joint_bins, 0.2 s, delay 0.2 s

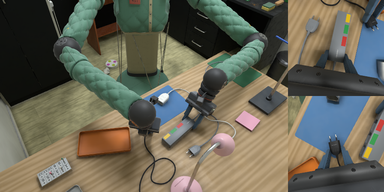R joints 80 15 -77 61 -86 104 -118, 920 -1 22, -33 9 -94, 26 97 0, 33. L joints 63 44 -60 97 -107 72 -3, 887 182 18, 32 -38 -87, -77 -64 0, 45. Torso joints 534. Camera 1399 -25 749, -67 2 -74, 3 100 0

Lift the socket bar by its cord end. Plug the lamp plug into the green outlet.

135 135 122 135 142 118 157 55 131 128 129 129 130 131 129 82 127
